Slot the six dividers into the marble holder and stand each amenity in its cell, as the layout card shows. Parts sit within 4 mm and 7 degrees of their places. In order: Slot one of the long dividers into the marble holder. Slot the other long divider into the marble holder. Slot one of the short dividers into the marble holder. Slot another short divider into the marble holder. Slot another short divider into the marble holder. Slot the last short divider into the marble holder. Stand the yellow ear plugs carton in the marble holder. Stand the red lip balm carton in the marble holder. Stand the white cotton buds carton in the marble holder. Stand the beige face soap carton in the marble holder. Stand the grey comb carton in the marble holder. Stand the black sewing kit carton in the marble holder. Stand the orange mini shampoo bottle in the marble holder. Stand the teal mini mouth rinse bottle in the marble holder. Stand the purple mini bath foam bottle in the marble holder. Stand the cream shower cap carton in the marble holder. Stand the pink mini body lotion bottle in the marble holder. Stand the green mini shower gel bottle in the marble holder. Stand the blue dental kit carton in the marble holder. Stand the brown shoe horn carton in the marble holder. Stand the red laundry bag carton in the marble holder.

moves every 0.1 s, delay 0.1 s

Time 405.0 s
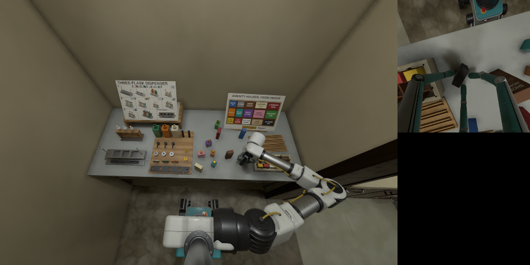C560 R578757346500600500430500572037t500466700i517510700m482510700e636671276

hold
hold
hold
R499499499t500509500i491494500m509495500
hold
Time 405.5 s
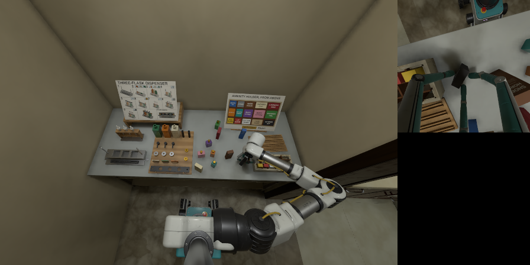C560 R578758346500600500430500572036t500467700i517510700m483510700e636671276

Ri491494500m510495500
Rt500505499i493496499m508495499
Rt500507499i490494498m511493498
Rt500510498i490492497m511491497
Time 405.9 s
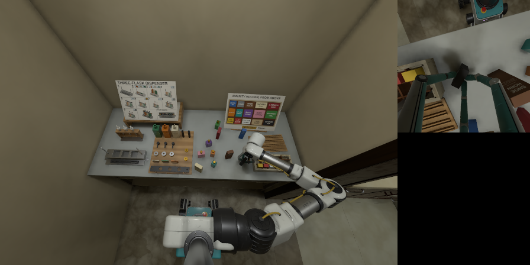C560 R578758346500600500430500572017t500473700i507505700m494505700e636671276

Rt500512497i491491495m510490495
Rt500514496i492490494m509489494
Rt500517496i493490495m506490495
hold
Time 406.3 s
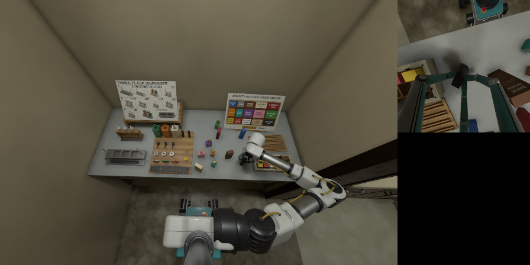C560 R578758346500600500430500572014t500473700i505504700m496504700e636671276

hold
R499487499
R500474499
R505452499
